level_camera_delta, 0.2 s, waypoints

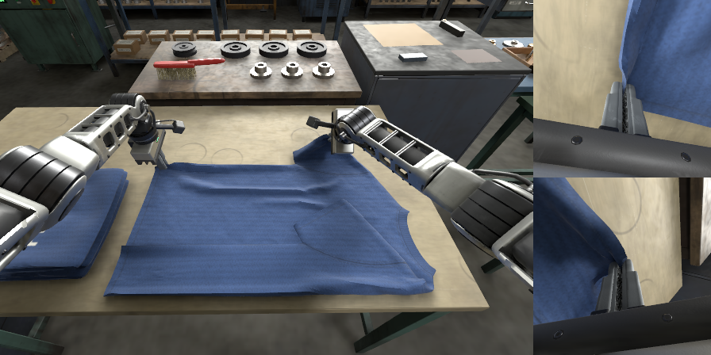R 194 477 578, 1 73 69, 1 -69 73, 3. L -299 518 506, 0 99 15, -1 15 -99, 3. Base. Head 0 49. Camera 1346, 0 75 66, 100 0 0

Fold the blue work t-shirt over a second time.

R500489487497500500497 L500500499501500500497 B500500500
